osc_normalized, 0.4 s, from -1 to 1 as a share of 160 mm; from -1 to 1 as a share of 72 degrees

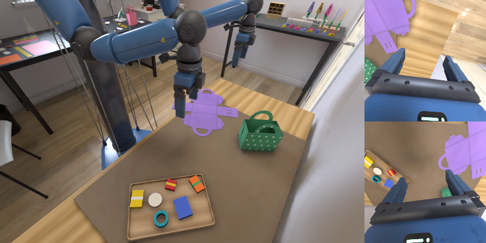R 505 -33 207, 0 0 -100, -25 97 0, 94. L 467 422 195, 0 0 -100, -9 100 0, 93. Base. Camera 768 -386 552, -45 56 -69, 77 64 2

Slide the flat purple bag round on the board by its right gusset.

[-0.322, -0.481, -0.259, 0.001, -0.001, 0.468, -0.79, 0.217, -0.451, -0.397, -0.001, 0.000, 0.154, -0.79, 0.000, -0.002, 0.000]
